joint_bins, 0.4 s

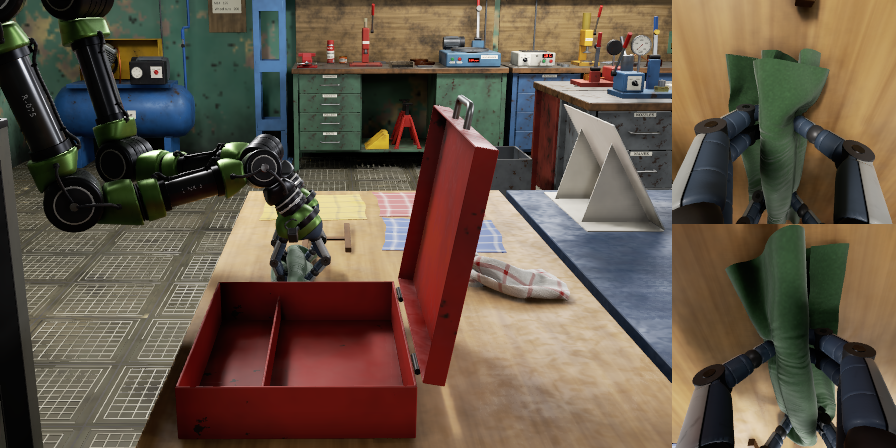R joints -19 10 92 -14 -64 -158, 573 -72 20, 1 0 -100, -100 0 -1, 19, tips 0 -16 139, 12 20 143, -12 21 144. L joints -21 9 94 -15 -64 -157, 561 67 19, 1 0 -100, 100 0 1, 19, tips 0 17 141, 12 -19 144, -12 -19 144. Torso joints 681. Base. Camera 671 -1552 545, -2 96 -27, 100 2 0

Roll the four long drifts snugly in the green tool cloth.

128 129 127 128 128 128 5 128 126 132 128 130 130 128 129 130 128 129 127 128 128 128 4 128 131 131 128 126 130 128 126 130 128 128 128 128
